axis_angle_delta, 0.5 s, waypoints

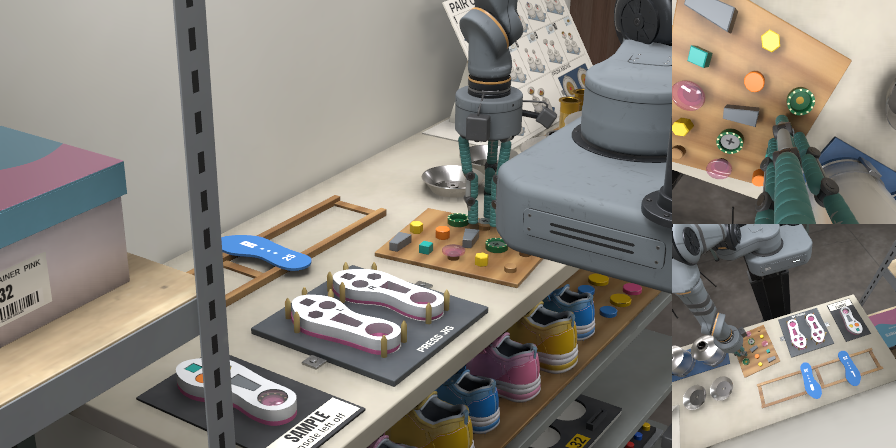R 400 -261 33, -1 0 -100, 97 -25 -1, 23. Camera -386 1154 740, 55 -73 -41, -80 -60 -2

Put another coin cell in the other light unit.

position: 1.8 0.1 2.0; rotation: -0.18 -0.74 -0.65 0.1; gripper: 2.0
